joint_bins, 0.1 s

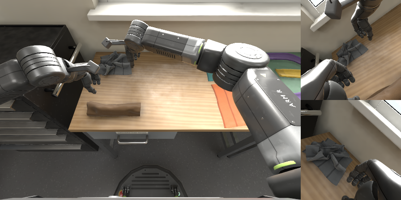R joints 88 3 -88 67 54 -63 57, 613 96 905, 2 6 -100, 97 25 3, 30, tips 15 24 124, 21 69 125, 4 69 125, -12 70 122, -28 72 109. L joints 69 62 -63 131 52 -82 66, 437 218 936, 0 -7 -100, -100 0 0, 30, tips 15 -24 124, 21 -69 125, 4 -69 125, -12 -70 121, -27 -72 110. Torso joints 260. Base. Head 0 52. Camera 103 4 1337, 56 0 -83, 0 -100 0

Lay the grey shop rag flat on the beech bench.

128 130 128 131 128 127 129 81 128 128 128 128 128 128 128 128 128 128 128 128 128 128 128 128 128 128 129 128 127 129 80 128 128 128 128 128 128 128 128 128 128 128 128 128 128 128 128 138 137 128 128 128
